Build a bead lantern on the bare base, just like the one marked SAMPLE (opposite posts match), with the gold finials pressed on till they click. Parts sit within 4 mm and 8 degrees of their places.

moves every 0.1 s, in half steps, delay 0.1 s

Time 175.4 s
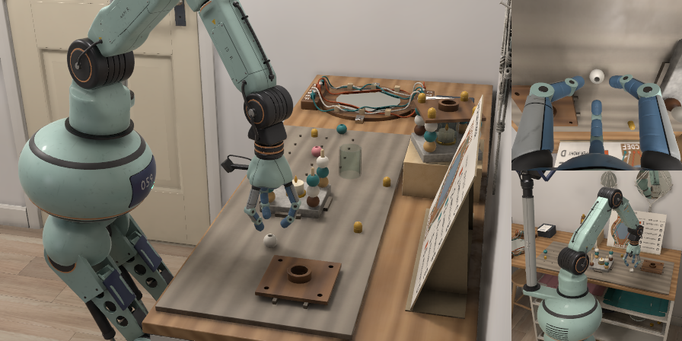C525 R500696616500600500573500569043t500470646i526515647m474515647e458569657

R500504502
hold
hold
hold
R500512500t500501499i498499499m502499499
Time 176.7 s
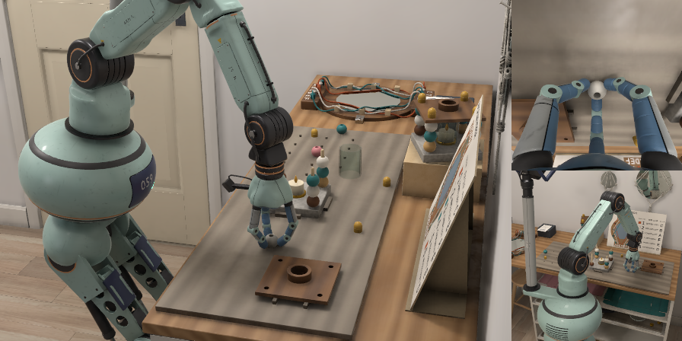C525 R500707616500600500573500569024t500480648i518510648m482510648e461575654

Rt500509493i485492490m515491490
Ri486493492m514492492
Rt500509496i487495493m514493493
hold
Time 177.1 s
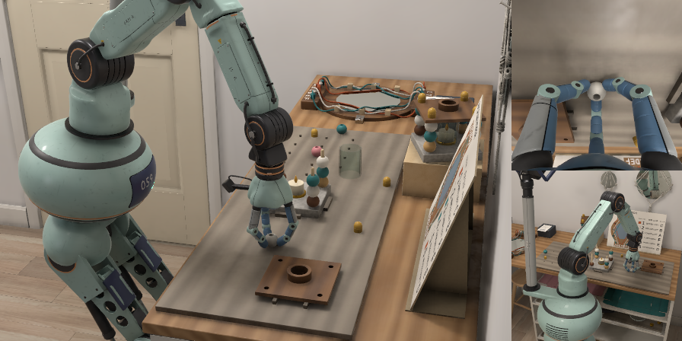C525 R500707616500600500573500569022t500480645i517508645m483509646e461575654

hold
R500486502
R501470506
R503452523
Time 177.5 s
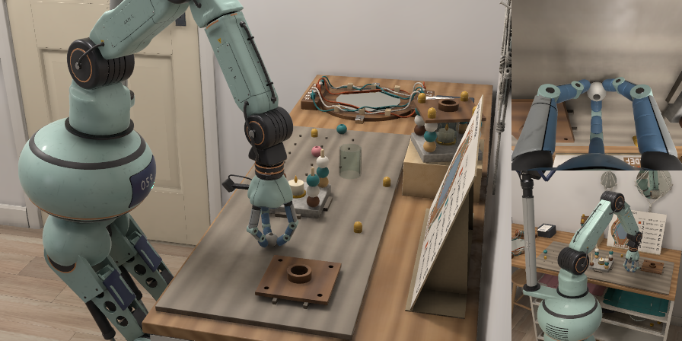C525 R500705616500600500573500569022t500480645i517509645m483509646e460573655

R504438544
R507426561
R508422572
R508422574
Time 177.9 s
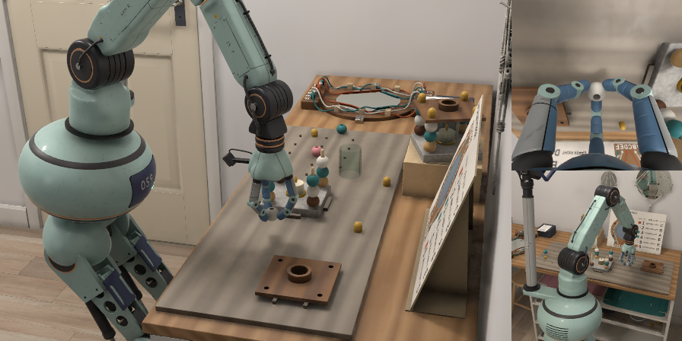C525 R501691627500600499573500569022t500480645i517509645m483509646e455561667

R507424576
R510432584
R510444591
R511462597
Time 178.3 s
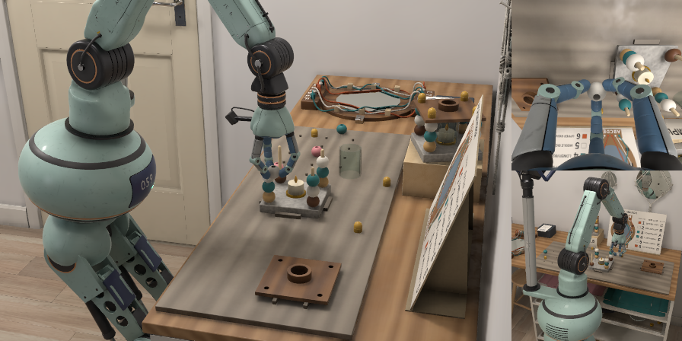C525 R503675645500600499573500569022t500480645i517509645m483509646e447551679

R513478604t500508497i486496494m514493492
R513490607
R513496607
R512500593
